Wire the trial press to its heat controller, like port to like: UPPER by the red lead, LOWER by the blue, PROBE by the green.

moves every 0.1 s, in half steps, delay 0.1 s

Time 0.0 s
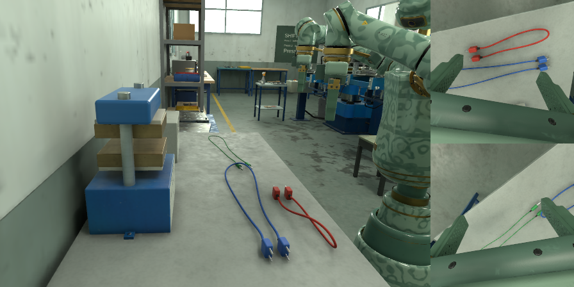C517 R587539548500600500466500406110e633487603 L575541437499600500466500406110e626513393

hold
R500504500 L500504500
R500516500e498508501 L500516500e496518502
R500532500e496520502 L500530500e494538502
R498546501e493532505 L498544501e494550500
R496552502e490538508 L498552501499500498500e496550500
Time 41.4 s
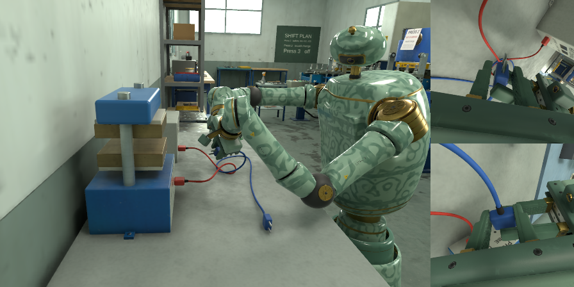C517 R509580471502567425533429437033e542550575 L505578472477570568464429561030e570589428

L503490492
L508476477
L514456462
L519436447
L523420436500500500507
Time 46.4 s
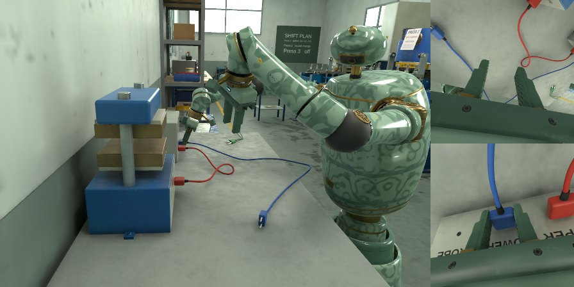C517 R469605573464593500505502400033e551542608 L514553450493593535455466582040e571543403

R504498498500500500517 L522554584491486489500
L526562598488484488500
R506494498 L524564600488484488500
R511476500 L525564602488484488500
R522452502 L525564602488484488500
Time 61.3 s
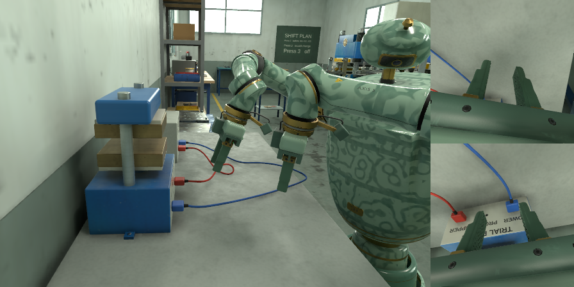C517 R505576437467594498509501400050e531514506 L541575403490599511470508405035e604528352

R534488629503500475500 L480524519489426494497
R526498634503500475500 L479522517488426496500
R524498635503500475500 L481522517487426499496
R523496633503500475500 L481522517487426501500
R523498627505500476500 L481522517486426502500
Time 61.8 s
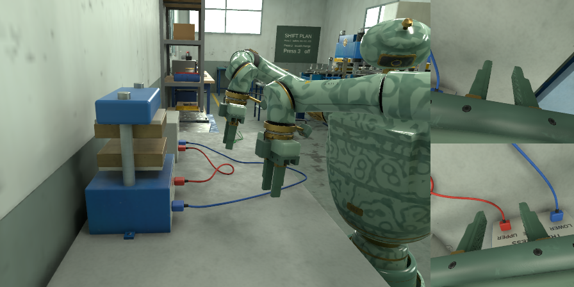C517 R513573470487599498509499400050e533513539 L535582408494600494538496408031e595520364

R518500601505500481500 L480522519484428504500
R514500570503500486500 L481522517484428509500
R509500537 L481522517485428511500
L481522517484428513500
R501500502501500497500 L481522517483430516500
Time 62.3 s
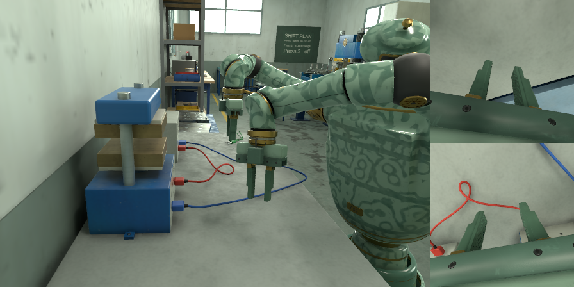C517 R517573490499600499509499400050e539517559 L530589412499597477588490454031e587514382

L481522517484432518500
L485516515485444515500
L489510511488460512500e486514538
L496506506495480509500
R502498499
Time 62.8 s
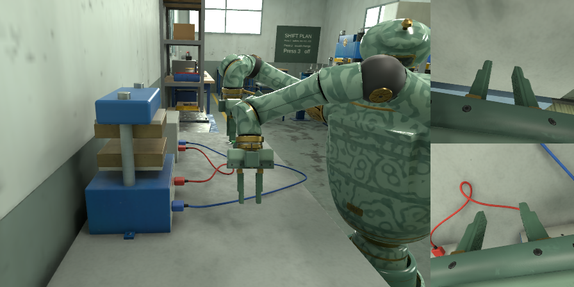C517 R517573490500600500509500400050e539518559 L526594416502593464600499503031e582515398

L500498500500500500500
hold
hold
hold
hold
L502498499
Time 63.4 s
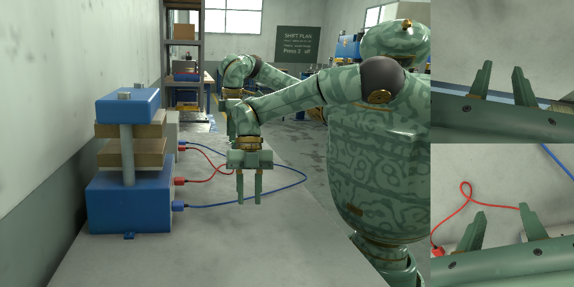C517 R517573490500600500509500400050e539518559 L525594416502593464600500504031e581516399

L504500498
hold
L502498499
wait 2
B500499499
B499495494
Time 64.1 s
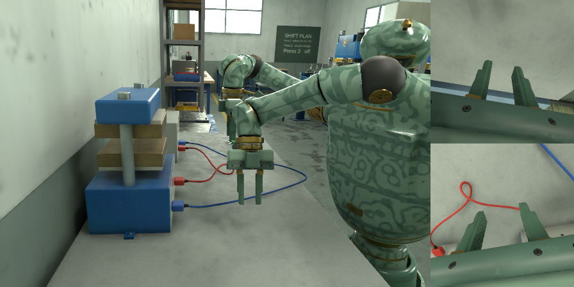C517 R517573490500600500509500400050e539518559 L526594416502593464600500504031e581516398

B498489487
B497482481
B496476474
B495471468
B494466463
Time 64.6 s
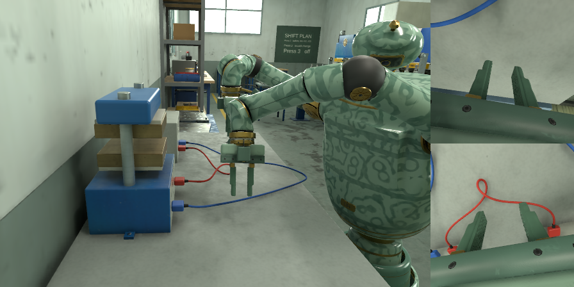C517 R516573504500600500504500400050e542518572 L520594430500593464600500499031e575516410

B492462458
B491458452
B491453448
B490450445
B489448443
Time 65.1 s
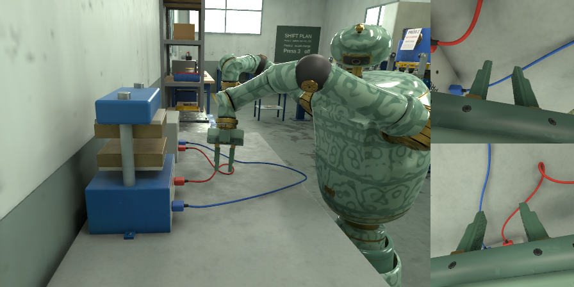C517 R518573547500600500487500401050e555518610 L510594473494593465598500482031e561516444

B489447441
B489445439
B488445439
B488445439
B489447441
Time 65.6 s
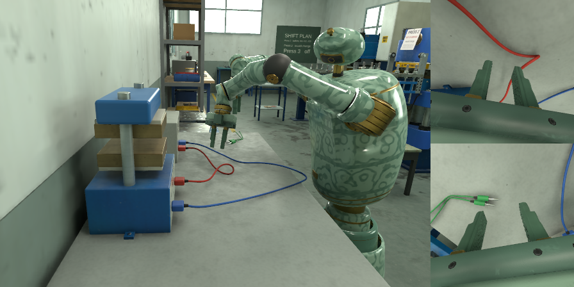C517 R531573604500600499466500406050e581518656 L507594533486593467592500461031e551516493

B490449443
B490451445
B490453449
B491457453
B493462458
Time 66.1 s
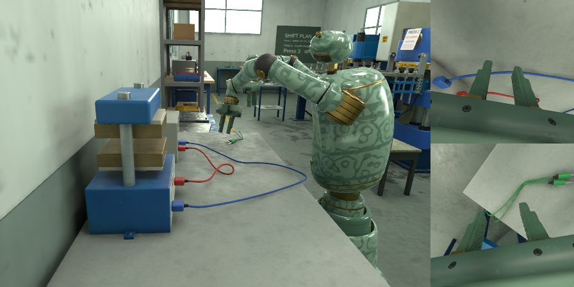C517 R555573653500600499447499415050e615518694 L517594589480593470582500443031e551516541

B494467463
B495471468
B496477475
B497483481
B498489488
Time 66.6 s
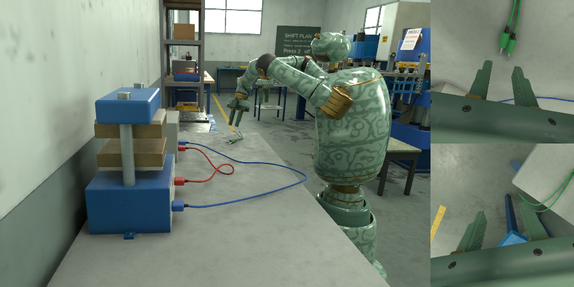C517 R576573681500600499436499423050e640518714 L530594622476593473574500432031e557516570

hold
hold
hold
L487512484
L472526468500498500500
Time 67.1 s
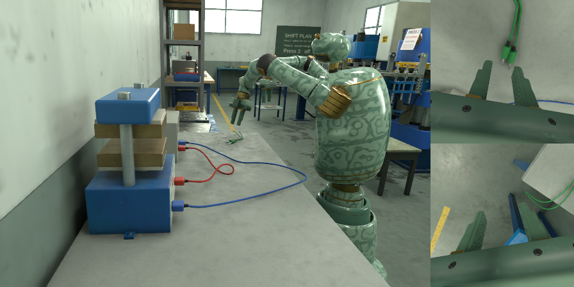C517 R579573685500600500435500424050e644518716 L532594627475593474572500431031e558516575

L454540452
L446546442500498500500
L448550442500498500500
L453550450
L472548470
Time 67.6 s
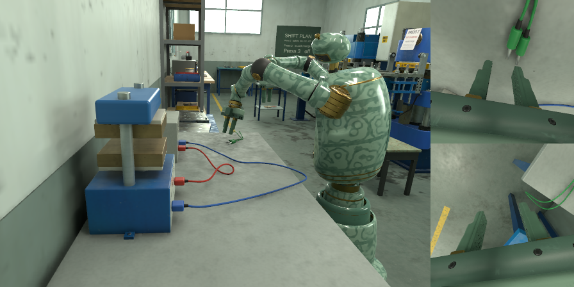C517 R579573685500600499435500424050e644518716 L520604615476593474573500432031e550521566

L491540489501498502500
L499522498
L503506501
L508500508
L514498514
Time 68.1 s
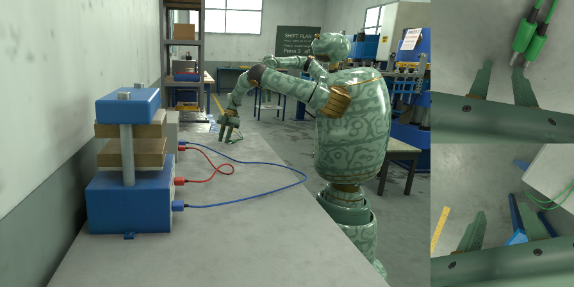C517 R579573685500600499435500424050e644518716 L516613611476593474574500433031e547526565

L516498517
L517498515500500500505
L516498506
L513498495500500500506
L512498488
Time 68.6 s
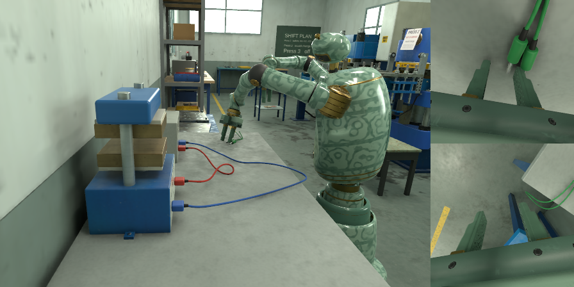C517 R579573685500600499435500424050e644518716 L520613615476593474574500433036e549526567

L512500488
hold
hold
L502498499
hold
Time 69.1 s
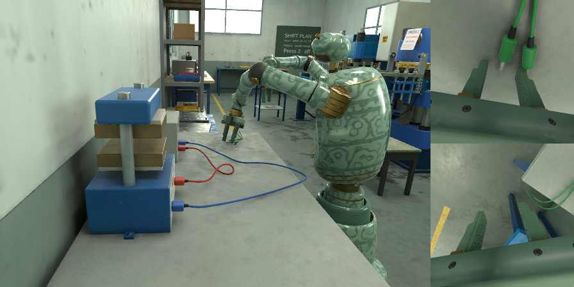C517 R579573685500600499435500424050e644518716 L522613613476593474574500433042e549525566

hold
hold
hold
hold
L500500500500500500480
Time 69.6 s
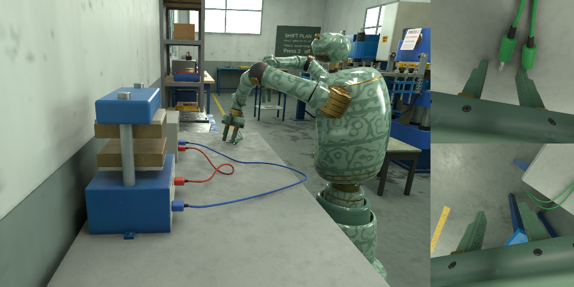C517 R579573685500600499435500424050e644518716 L522613613476593474574500433042e549524566

L502502504
L505506507500498500500
L512504512
L516502517
L519500520
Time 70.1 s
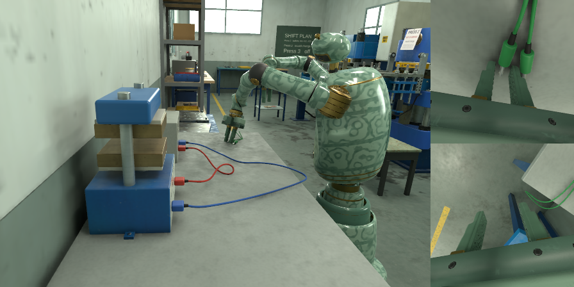C517 R579573685500600500435500424050e644518716 L523614614476593473575500434022e549525568

L520500522
L520498522
L519498520
L511500511
L503500503
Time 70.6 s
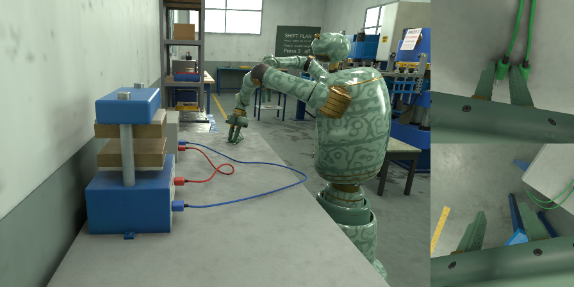C517 R579573685500600500435500424050e644518716 L528614620476593473575500434022e552526573

hold
L502498499500500500478
hold
hold
hold
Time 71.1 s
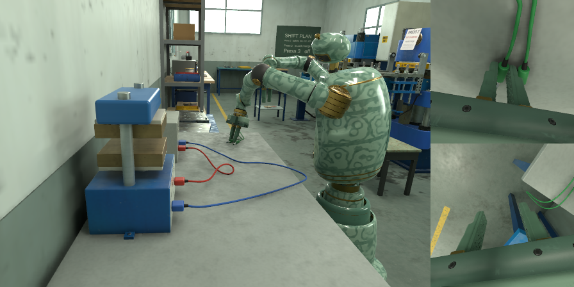C517 R579573685500600499435500424050e644518716 L529614620476593473575500434014e552526573

hold
hold
hold
hold
L501498502
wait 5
R504494479500490500500 L500476500
R508488456500478500500 L499450498
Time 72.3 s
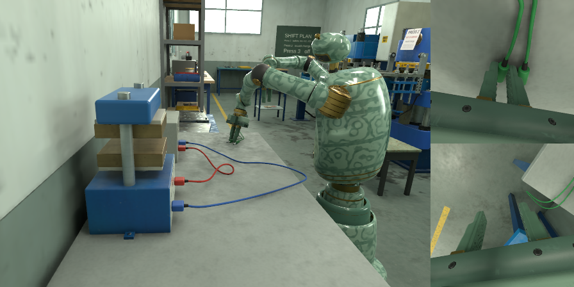C517 R579573685500600499435500424050e644518716 L529614621476593473575500434014e552526573

R511480433500468500500 L492426490502506499500
R514478418500462500500 L480412482502514499500
R512482426500464500500 L453414465501528497500
R509488444500472500500 L428430448499544498500
R504492468500484500500 L410456434500556500500
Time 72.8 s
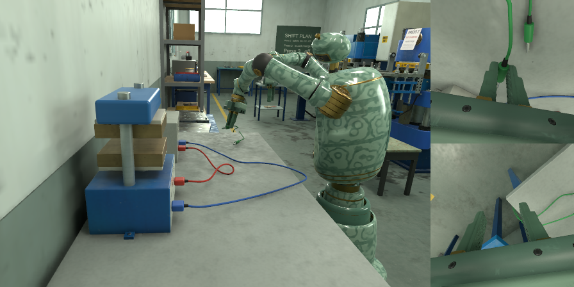C517 R582568667500600500461500408050e638513713 L521593616473594479563500423014e551516564

L402482426499562503500
L401512429497560503500
L406534435498556505500
L416546450498540505500
L430548466498524505500
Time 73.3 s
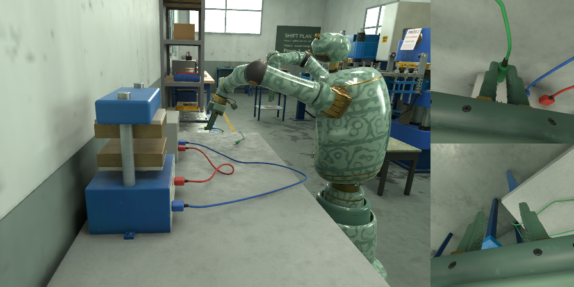C517 R582568665500600500465500406050e637512712 L495594598464593495515500401014e542522538

L447544483500512504500
L463536494499506503500
L480520498
hold
hold
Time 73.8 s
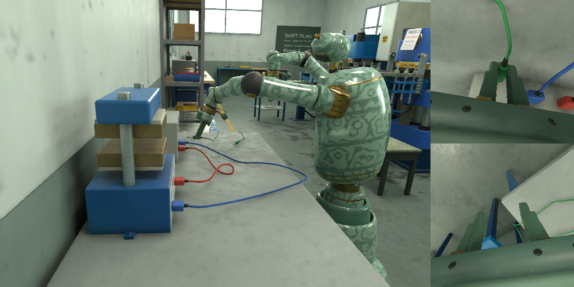C517 R582568665500600500465500406050e637512712 L484603595462592497507499400014e539533535

L503500501
hold
hold
R503500501
L501498502
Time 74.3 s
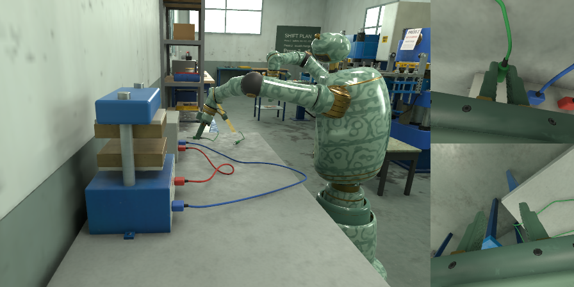C517 R582568665500600500465500406050e637512712 L484603595462592497507500400014e539533535

hold
hold
hold
L492500497502500499500e501496502
L484502494e500500504
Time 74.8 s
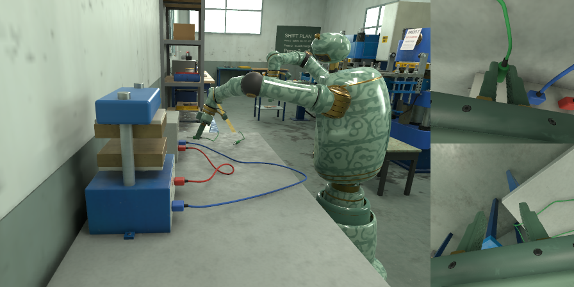C517 R582568665500600500465500406050e637512712 L484603595462592497507500400014e539533535

L480502493e499508503
L480500493501500502500
hold
L497500497
hold
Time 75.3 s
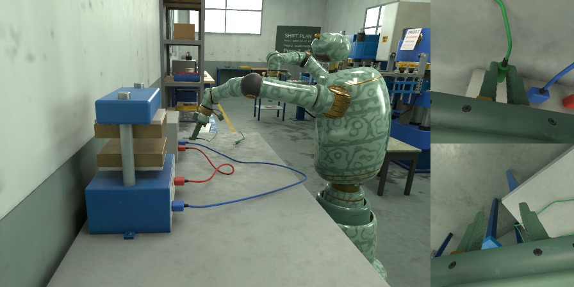C517 R582568665500600500465500406050e637512712 L480604594462592498507501400014e539534536

hold
L488498498502498499500
L478496498
L475498497
L475498497500500500500
L475498497
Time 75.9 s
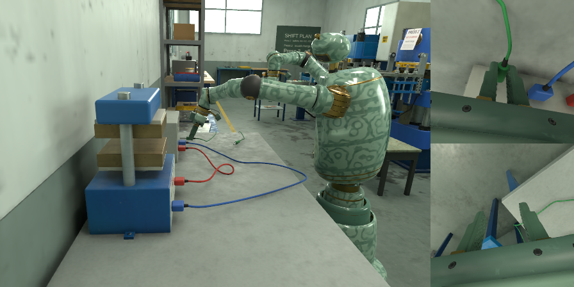C517 R582568665500600500465500406050e637512712 L476604594462593498508501400014e538536538

L469498493
L471500493
L466498492
L466500490
L463502489
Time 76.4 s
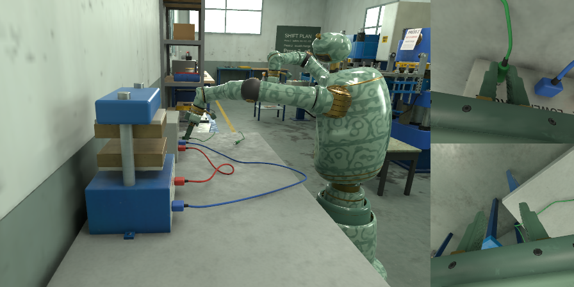C517 R583568665500600500465500406050e637512712 L471603594464593499507502400015e538540542

L470502491
hold
hold
hold
L494500496499500503500
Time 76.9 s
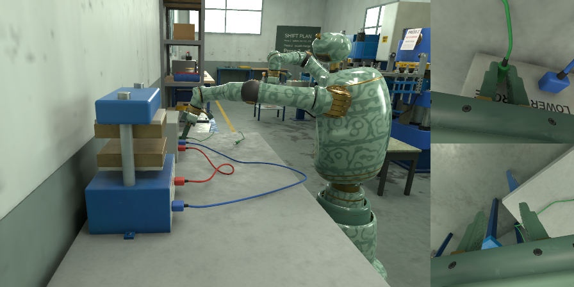C517 R582568665500600500465500406050e637512712 L468603594464593499507502400014e538541545

L502498499500500500500
hold
L502498499500500500517
hold
hold
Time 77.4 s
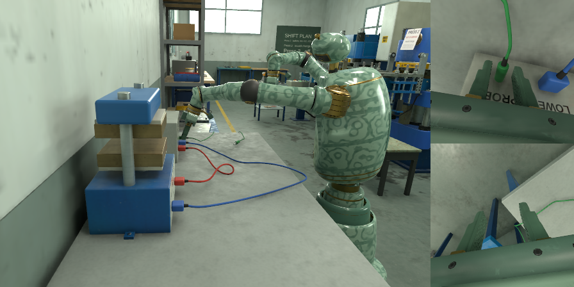C517 R582568665500600500465500406050e637512712 L468603594465594499507502400031e538541544

L502500499
L504496500
L509478501
L518456501
L539432501502498499500
L559416501e511428459
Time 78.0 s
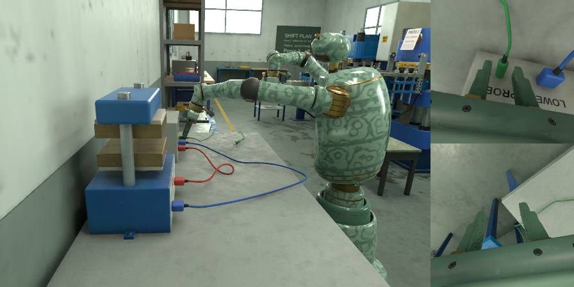C517 R582568665500600500465500406050e637512712 L470599594464593499507502400031e538538542

L575410503
L590416508499496498500
L603440518500482496500
L611472532502468495500
L609510543500454494500
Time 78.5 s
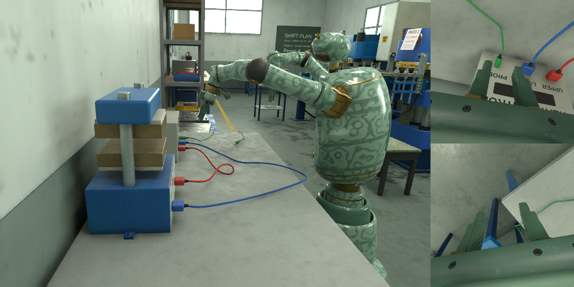C517 R582568665500600500465500406050e637512712 L491579596465594498513503401031e543519533

L606542551500444494503
L601558555498438494500
L598562554497438497500e530488602
L596560553498440501500
L591556551497444503500
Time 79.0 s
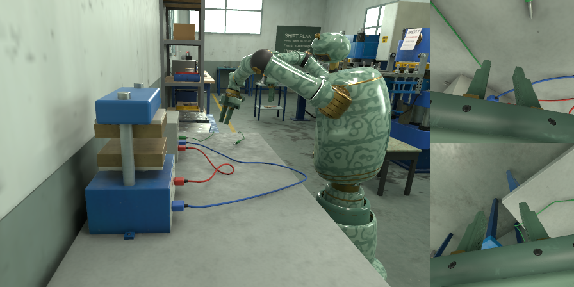C517 R582568665500600500465500406050e637512712 L518589608474595481560500420034e549512553

L571544540496456502500
L548528528498470501500e528506558
L524514512501484502500
hold
L502498499500500500500
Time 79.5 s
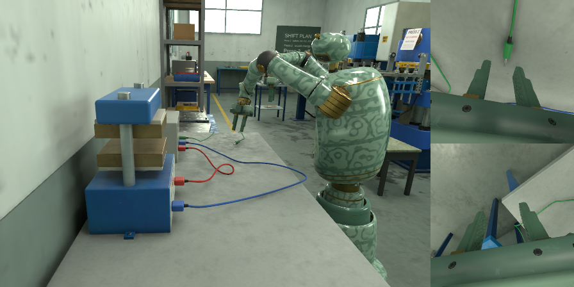C517 R582568665500600500465500406050e637512712 L534600617480593470584501446034e557513571

hold
hold
L505520502500496500500e505506513
L510540502500494500500e507514523
L508550499500494500500e507516521
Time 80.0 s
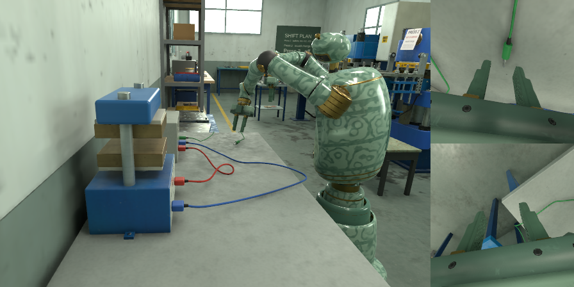C517 R582568665500600500465500406050e637512712 L535601617481593470585500447034e557513572

L503552492e500520515
L500546489500498500500
L497534488
L497518493
hold
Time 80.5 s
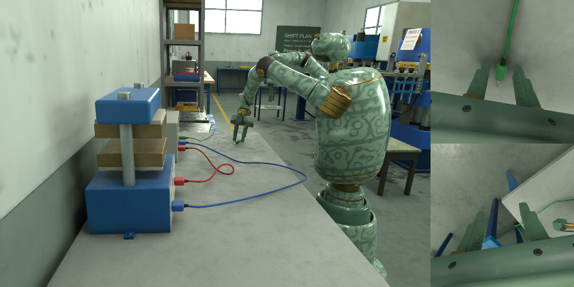C517 R582568665500600500465500406050e637512712 L535614616482593469586500450034e557519576

hold
L502498499502500499466
hold
L500500500500500500500
hold
